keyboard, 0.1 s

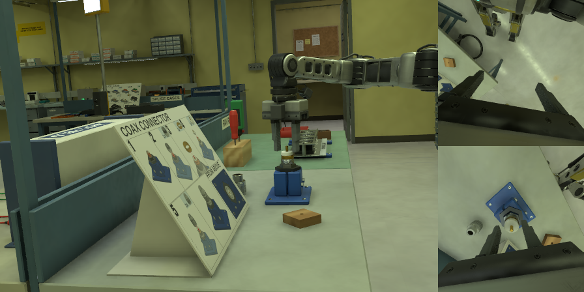R 160 211 1264, -1 100 0, 78 1 -62, 44. L 454 -32 743, 0 100 0, 39 0 -92, 110. Camera 347, -1 15 99, 100 7 0

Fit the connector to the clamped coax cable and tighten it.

R> a6 r10 w3 e3 z17
